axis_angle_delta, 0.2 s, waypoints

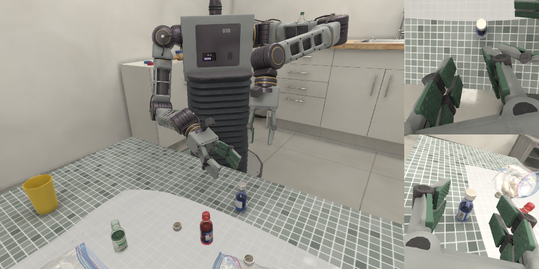R 693 -69 121, 79 51 -34, 54 -84 1, 70. L 678 38 196, 35 -14 -93, -37 -93 0, 42. Camera 1274 -178 488, -91 7 -41, 9 100 -3

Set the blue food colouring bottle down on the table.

right position: -0.1 -0.1 0.8; rotation: 0.84 -0.35 0.42 0.2
left position: 0.0 0.0 0.0
